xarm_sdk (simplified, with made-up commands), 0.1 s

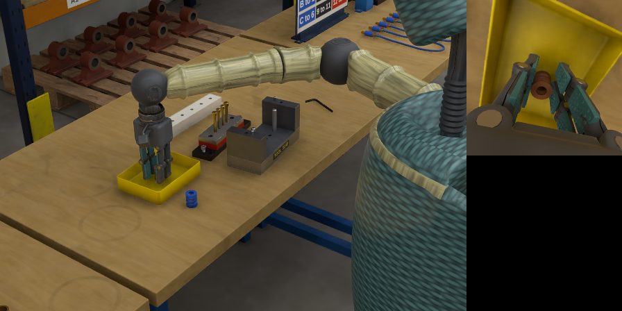R 779 133 34, 0 0 -100, 94 34 0, 27. Base. Camera -605 1041 1051, 66 -55 -51, -65 -76 -3
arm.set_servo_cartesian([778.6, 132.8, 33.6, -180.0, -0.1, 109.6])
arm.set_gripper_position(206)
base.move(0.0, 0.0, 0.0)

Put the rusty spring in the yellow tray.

arm.set_servo_cartesian([777.8, 132.3, 32.3, -180.1, -0.1, 109.6])
arm.set_gripper_position(351)
